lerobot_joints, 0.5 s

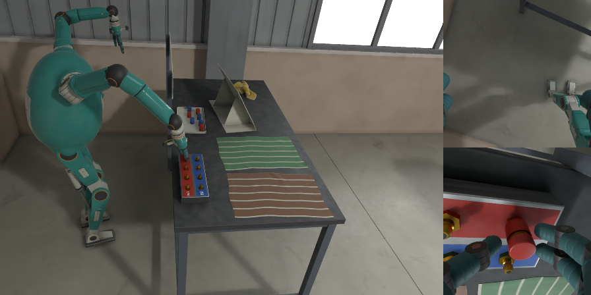R joints -43 137 -3 83 0 36 47, 422 -563 75, 31 14 -94, 6 98 17, 32, tips 0 -24 145, 12 25 146, -12 25 147. L joints 20 110 2 100 -70 92 -73, 373 485 266, 13 0 -99, 0 -100 0, 126, tips 0 75 145, 12 -74 147, -12 -74 147. Torso joints 480. Base. Camera -116 -1816 1060, 42 71 -56, 89 -45 9
{"right_j1.pos": -43.0, "right_j2.pos": 136.7, "right_j3.pos": -2.7, "right_j4.pos": 83.2, "right_j5.pos": -0.3, "right_j6.pos": 35.7, "right_j7.pos": 47.4, "right_grip.pos": 25, "right_thumb_x.pos": 0.0, "right_thumb_y.pos": -24.0, "right_thumb_z.pos": 144.6, "right_index_x.pos": 11.5, "right_index_y.pos": 24.9, "right_index_z.pos": 146.3, "right_middle_x.pos": -11.5, "right_middle_y.pos": 25.5, "right_middle_z.pos": 146.9, "left_j1.pos": 20.2, "left_j2.pos": 110.1, "left_j3.pos": 2.1, "left_j4.pos": 100.3, "left_j5.pos": -69.8, "left_j6.pos": 91.7, "left_j7.pos": -73.5, "left_grip.pos": 100, "left_thumb_x.pos": 0.0, "left_thumb_y.pos": 75.1, "left_thumb_z.pos": 145.5, "left_index_x.pos": 11.5, "left_index_y.pos": -74.1, "left_index_z.pos": 146.5, "left_middle_x.pos": -11.5, "left_middle_y.pos": -74.1, "left_middle_z.pos": 146.5, "t1.pos": 480.3, "forward.pos": 0.0, "left.pos": 0.0, "turn_left.pos": 0.0}

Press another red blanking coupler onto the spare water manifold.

{"right_j1.pos": -38.9, "right_j2.pos": 136.7, "right_j3.pos": -5.9, "right_j4.pos": 84.0, "right_j5.pos": -0.9, "right_j6.pos": 36.9, "right_j7.pos": 48.0, "right_grip.pos": 30, "right_thumb_x.pos": 0.0, "right_thumb_y.pos": -27.8, "right_thumb_z.pos": 145.4, "right_index_x.pos": 11.5, "right_index_y.pos": 26.9, "right_index_z.pos": 146.3, "right_middle_x.pos": -11.5, "right_middle_y.pos": 26.8, "right_middle_z.pos": 146.8, "left_j1.pos": 20.0, "left_j2.pos": 109.5, "left_j3.pos": 2.8, "left_j4.pos": 100.3, "left_j5.pos": -70.3, "left_j6.pos": 92.4, "left_j7.pos": -73.3, "left_grip.pos": 100, "left_thumb_x.pos": 0.0, "left_thumb_y.pos": 75.1, "left_thumb_z.pos": 145.5, "left_index_x.pos": 11.5, "left_index_y.pos": -74.1, "left_index_z.pos": 146.5, "left_middle_x.pos": -11.5, "left_middle_y.pos": -74.1, "left_middle_z.pos": 146.5, "t1.pos": 480.3, "forward.pos": 0.0, "left.pos": -0.1, "turn_left.pos": 0.0}
